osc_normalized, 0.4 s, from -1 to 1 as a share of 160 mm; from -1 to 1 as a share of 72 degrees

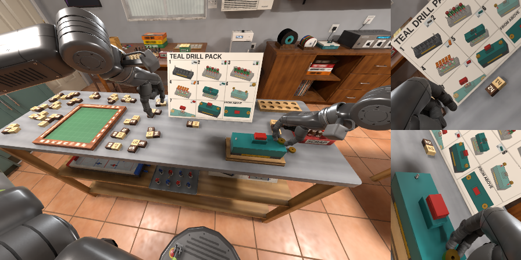R 490 -158 58, 0 0 -100, 65 76 0, 16, tips 14 30 124, 23 62 125, 6 61 125, -10 42 56, -22 42 51. L 420 262 171, 0 0 -100, -100 0 0, 39, tips 15 -9 124, 15 -84 125, 7 -43 74, -10 -40 66, -22 -39 60. Base. Head 18 40. Camera 132 27 419, 64 24 -73, 31 -95 -4

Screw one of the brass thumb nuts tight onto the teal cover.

[0.003, 0.000, -0.003, 0.001, 0.004, -0.454, 0.97, 0.000, 0.000, 0.000, 0.000, 0.000, 0.000, 0.000, 0.000, 0.000, 0.000, 0.000, 0.000, 0.000, 0.000, 0.000, 0.000, 0.000, 0.000, 0.000, 0.000, 0.000, 0.18, 0.000, 0.000, 0.000, 0.000, 0.000, 0.000, 0.000, 0.000, 0.000, 0.000, 0.000, 0.000, 0.000, 0.000, 0.000, 0.000, 0.000, 0.000, 0.000, 0.000]
